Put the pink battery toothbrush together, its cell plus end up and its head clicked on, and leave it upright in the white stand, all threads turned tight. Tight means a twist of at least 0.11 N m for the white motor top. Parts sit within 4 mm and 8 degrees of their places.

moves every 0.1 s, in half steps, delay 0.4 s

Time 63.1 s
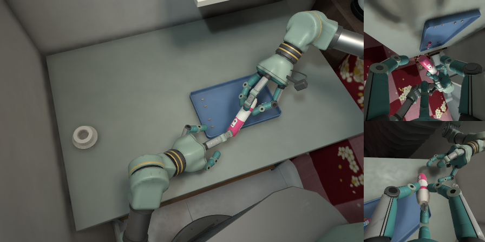C564 R553661338452563438412464531022t500481646i512508645m479512647e641619337 L530670318569548555432515572074t500545646i539477647m461478647e478678226

R480484501526462512500 L492496497493492495500
R479484502526462512500t499514493i497497498 L492496497493490495500
R477484503526460512500t499514493m516483489 L492498497491490495500
R475484503526460512500 L492498497492490497500
R473484504526460512500 L492498497492490497500
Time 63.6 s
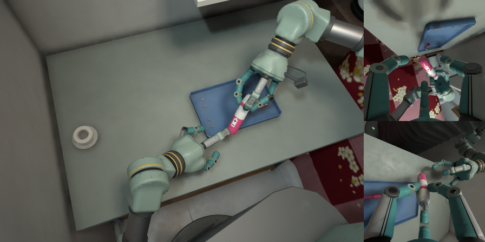C564 R550659339464572441411454498022t500481646i513508645m480512647e634616340 L528670318566548557428521566074t500545646i539477647m461478647e477678226

R469486504526462512500 L492498497494490496500
R465484506526462512500 L490498498494490496500
R463486507524462513500 L490498498493490495500
R460484509524460513500 L490498498493488495500
R458486510524460513500 L491498500493488495500
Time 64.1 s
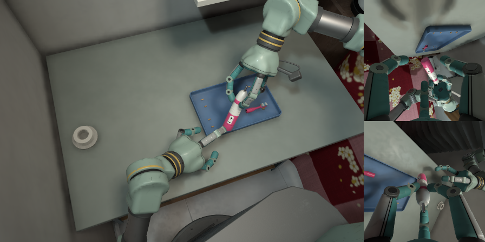C564 R545657340473579445420450468022t500481646i513508645m479511647e626612344 L526670318564550559424526560074t500545646i539477647m461478647e477678225

R454486511526460512500 L493500499493488495500
R454488511526460512500 L491498500491488495500e508502503
R451488513526460512500 L490498498491488495500
R447488515524460513500t499515493i498498499 L491498500491488495500
R445490516523460511500 L491500500493488495500
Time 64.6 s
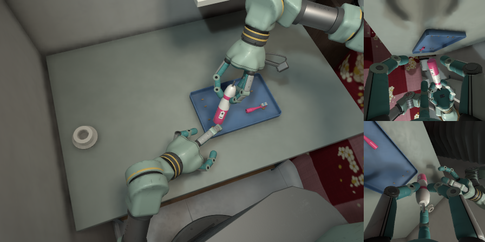C564 R536655343481587454440452436022t500481646i513508645m479511647e615608348 L524670319560551561420532551074t500545646i539477647m461478647e477679225

R443492519525460510500 L489500501493488495500
R441492520527460509500 L489500501492486493500
R437494522527460509500 L489498501492486493500
R436496525526460507500 L489498501492484493500
R435498527526460507500 L487498500492484493500
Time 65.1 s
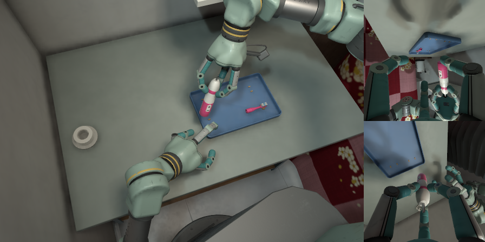C564 R527653347485592463463460416022t500481646i513508645m479511647e603603350 L522671319557553563418537543074t500545646i539477647m461478647e479679224

R433500531527460505500 L487500500489484492500
R430506535529460504500 L487500500489482492500
R427510538529462499500 L487500502489482492500
R428518544528462497500 L486500503489480492500e515506504
R433522544525464497500 L487500500490480489500
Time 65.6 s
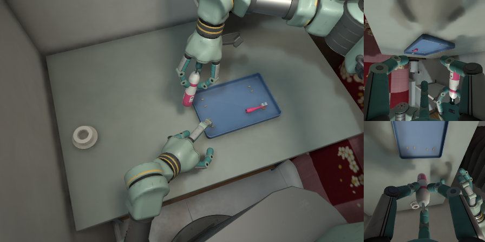C564 R514654354489597477491476403022t500481646i513508645m479511647e589598349 L520671320553554566416544531074t500545646i539477647m461478647e480680224

R444526541522468496500 L487500500491482491500
R459524529516476496500 L490500498494486492500
R476518519513484498500 L496498500496492496500
R488512508
hold
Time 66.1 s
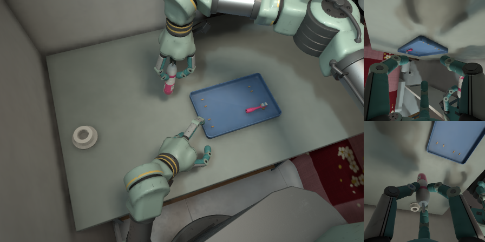C564 R498659364495600494520495402022t500481646i513508645m479511647e570596345 L516672321547556569416552515074t500545646i539477647m461478647e482681224

hold
L501496497
hold
hold
hold
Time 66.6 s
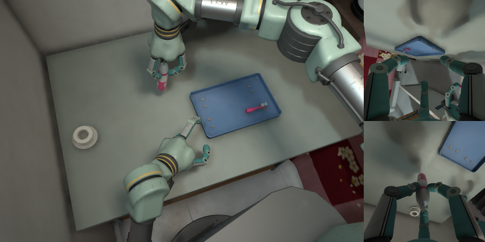C564 R496661366496600497525498403022t500481646i513508645m479511647e565597343 L516672321546556569416554512074t500545646i539477647m461478647e483681224

hold
L502498499
R503496496
hold
L502498499
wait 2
B500500504
B501500514
B503499530
B505499547
B506499561
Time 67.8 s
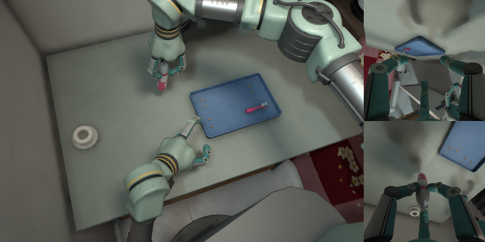C564 R496661366496600497525498403022t500481646i513508645m479511647e565597343 L516672321546556569416554512074t500545646i539477647m461478647e483681224

B506499570
B507498576
B507498577
B507499575
B506499568
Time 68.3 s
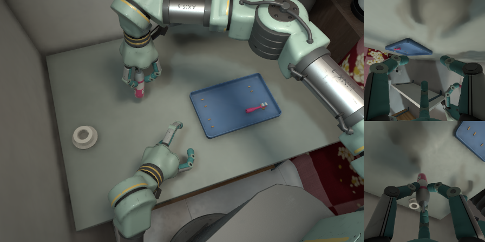C564 R472661356496600496540498408022t500481646i513508645m479511647e544597345 L499672315534556575416554498074t500545646i539477647m461478647e482681214

B506499557
B504499543
B503499527
hold
hold
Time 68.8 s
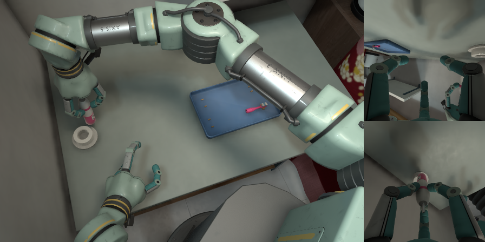C564 R440661334497600496561498421022t500481646i513508645m479511647e513597341 L477672300515556582419554478074t500545646i539477647m461478647e485681198

R505498502
hold
hold
hold
hold
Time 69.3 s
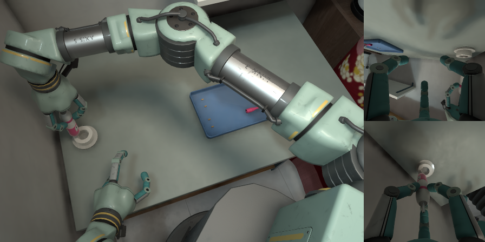C564 R435661329497600496565498424022t500481646i513508645m479511647e507597339 L473672297511556582420554474074t500545646i539477647m461478647e486681196

hold
R504500498501500497500
R506502499502500495500
R506508499505500491500
R506510499504500489500
R506510499504500489500
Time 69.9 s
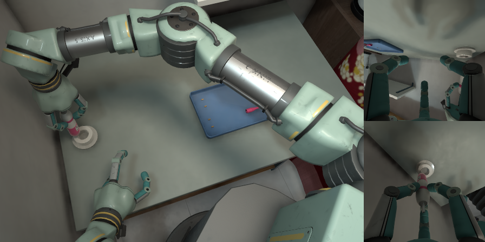C564 R435661329497600496565498424022t500481646i513508645m479511647e507597339 L473672297511556582420554474074t500545646i539477647m461478647e486681196

R508508498505500491500
hold
R505500497
hold
hold
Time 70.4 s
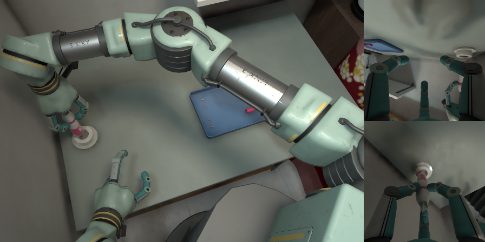C564 R436664330504600498565496424022t500481646i513508645m479511647e504597336 L473672297511556582420554474074t500545646i539477647m461478647e486681196

R502500499
R502506499499500498500
R502512499
R501516497
R502518499
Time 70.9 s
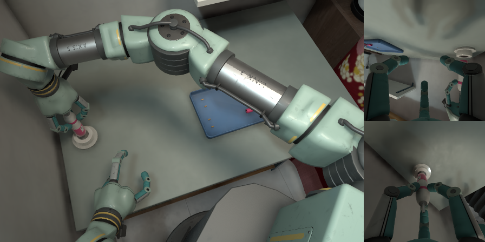C564 R436664330505600499565496424022t500481646i513508645m479511647e504597335 L473672297511556582420554474074t500545646i539477647m461478647e486681196

R504518498
R504522498
R504524498
R503524496
R503522496
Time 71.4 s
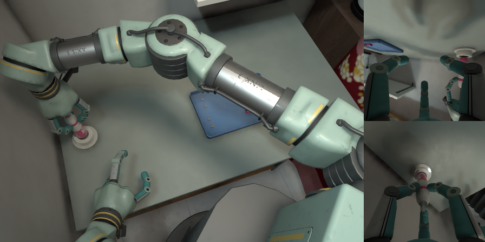C564 R436668330506600499564495424022t500481646i513508645m479511647e503599334 L473672297511556582420554474074t500545646i539477647m461478647e486681196

R503516496
R502510499
hold
hold
R504500498
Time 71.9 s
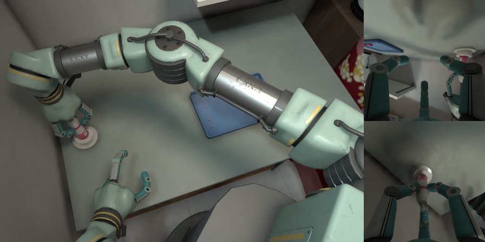C564 R436673329506600499564495424022t500481646i513508645m479511647e502603333 L473672297511556582420554474074t500545646i539477647m461478647e486681196

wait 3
Rt499508497i499499500m509491496
Rt500500501i499500500m501500500
Rt500498500i501501500m499501500
Rt500497500i503501500m498501500
Rt500496500i504502500m497501500
Rt500492500i509505501m493503500
Ri509506501
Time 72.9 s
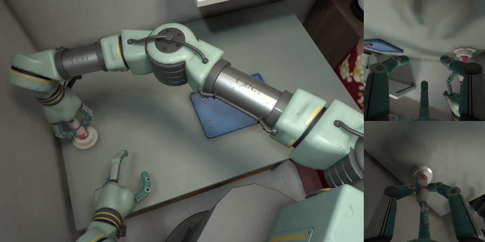C564 R436674329506600499564495424025t500480647i513508645m478513647e502603333 L473672297511556582420554474074t500545646i539477647m461478647e486681196

Ri508505501m498501500
Rm501500500
hold
R504492498
R504486498t500499500i501500500
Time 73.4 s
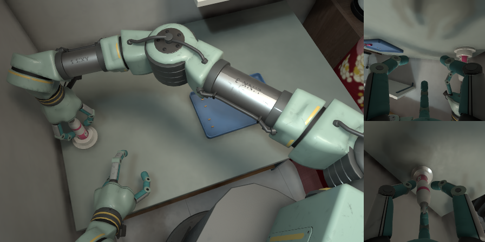C564 R436674329506600499564495424043t500471647i524514646m472515647e502603333 L473672297511556582420554474074t500545646i539477647m461478647e486681196

R504468498
R504448498
R504430498498498501500
R506420499498496501500
R511422499496490504500
